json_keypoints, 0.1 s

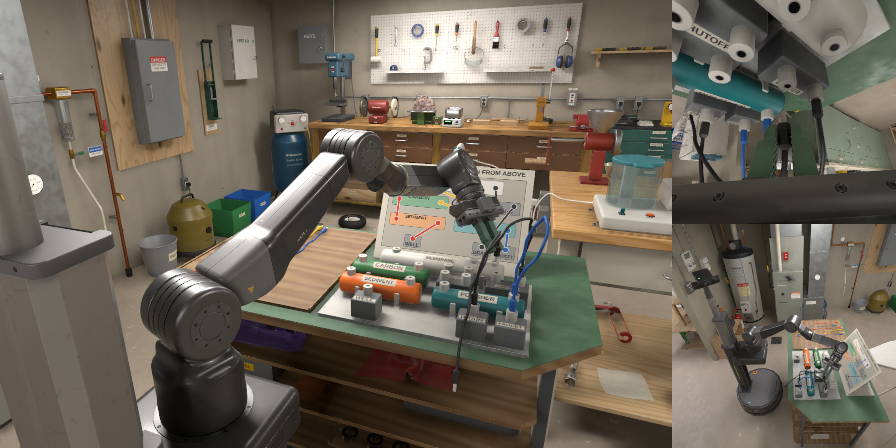R 634 -410 1023, -49 -50 -72, 73 -68 -2, 13. Base. Camera -433 -467 1445, 86 37 -33, 39 -92 -2
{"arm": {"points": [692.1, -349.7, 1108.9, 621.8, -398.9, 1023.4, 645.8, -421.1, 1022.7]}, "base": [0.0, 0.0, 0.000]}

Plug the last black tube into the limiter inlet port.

{"arm": {"points": [697.2, -354.1, 1094.0, 630.7, -406.8, 1008.6, 645.4, -420.4, 1008.0]}, "base": [0.0, -0.1, 0.000]}
